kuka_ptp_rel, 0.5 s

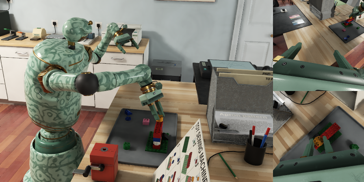R joints 126 42 -107 99 -139 100 59, 649 -274 126, 44 -28 -85, -54 -84 0, 30. L joints 7 64 63 130 -107 108 -45, 415 378 263, 67 -48 -56, -64 -76 -11, 110. Torso joints 167. Base. Camera 677 -1387 720, -11 91 -39, 99 13 2

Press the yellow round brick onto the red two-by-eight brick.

R: PTP_REL {A1 -1.11, A2 0.18, A3 -0.16, A4 0.51, A5 -1.04, A6 -0.72, A7 1.46}
R: GRIP(1.2)
